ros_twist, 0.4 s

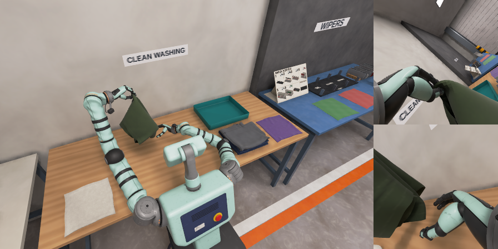R 628 6 195, 0 95 -31, 100 0 0, 59, tips 12 3 105, 18 75 106, 3 75 105. L 597 103 532, 22 -69 -69, -21 66 -72, 0, tips 17 -35 104, 18 -49 106, 4 -39 102. Base. Camera -298 228 1064, 68 -33 -65, -45 -89 -2

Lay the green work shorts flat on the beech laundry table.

right_twist: {linear: {x: 0.006, y: 0.022, z: -0.002}, angular: {x: 0.00, y: 0.00, z: 0.00}}
right_gripper: {position: 0.060}
right_thumb: {thumb_x: 0.000, thumb_y: 0.000, thumb_z: 0.000}
right_index: {index_x: 0.000, index_y: 0.000, index_z: 0.000}
right_middle: {middle_x: 0.000, middle_y: 0.000, middle_z: 0.000}
left_twist: {linear: {x: 0.000, y: 0.000, z: 0.000}, angular: {x: 0.00, y: 0.00, z: 0.00}}
left_gripper: {position: 0.000}
left_thumb: {thumb_x: 0.000, thumb_y: 0.000, thumb_z: 0.000}
left_index: {index_x: 0.000, index_y: 0.000, index_z: 0.000}
left_middle: {middle_x: 0.000, middle_y: 0.000, middle_z: 0.000}
cmd_vel: {linear: {x: 0.000, y: 0.000}, angular: {z: 0.000}}
